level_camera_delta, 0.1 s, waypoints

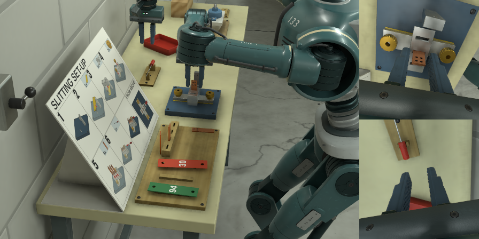R -103 784 1829, -1 100 0, -99 -1 16, 25. L 56 813 1567, -1 100 0, 99 1 -15, 28. Base. Camera 891, 1 52 86, 100 -1 0

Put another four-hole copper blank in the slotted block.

R500500499499500500500 L500482499 B500500500
